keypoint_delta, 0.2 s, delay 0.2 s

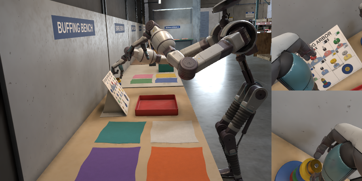R -189 410 2189, 0 100 1, -100 0 8, 20, tips 17 31 154, 27 88 155, 9 55 88. L 11 210 1861, 0 100 0, 100 0 -9, 119, tips 22 14 152, 30 -130 154, 6 -130 154. Base. Camera 586, -1 24 97, 100 5 0

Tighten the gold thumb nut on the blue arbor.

R500500500480500502520500499t486515500i515486500m500500499 L500500500 B500500500
